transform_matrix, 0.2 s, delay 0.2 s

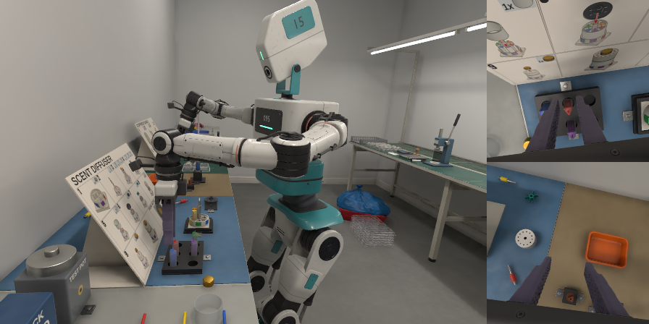R 439 -328 179, 37 -9 -92, -22 -97 0, 60. L 537 218 68, 0 0 -100, -30 -96 0, 30. Base. Camera 641 918 449, -39 -89 -24, -92 39 5
right matrix: 0.901 -0.223 0.372 0.439 -0.205 -0.975 -0.087 -0.328 0.382 0.002 -0.924 0.179; gripper: 0.060
left matrix: 0.955 -0.295 0.002 0.537 -0.295 -0.955 0.003 0.218 0.001 -0.003 -1.000 0.068; gripper: 0.030
base: 0.000 0.000 0.000

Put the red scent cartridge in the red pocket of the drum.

left matrix: 0.955 -0.295 0.003 0.536 -0.295 -0.955 0.003 0.219 0.002 -0.004 -1.000 0.054; gripper: 0.000
